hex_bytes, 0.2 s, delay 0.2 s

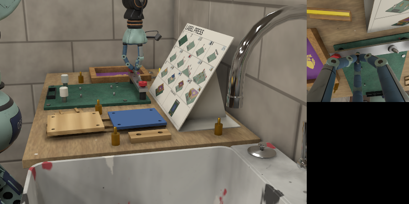R -70 294 1383, 0 100 -1, -46 -1 -89, 7, tips 0 -11 146, 11 5 147, -11 5 147. Base. Camera 391, 0 30 95, 100 -1 0

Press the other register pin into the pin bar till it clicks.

7F97FE823794807802FFF800800800800800800800800800800800800
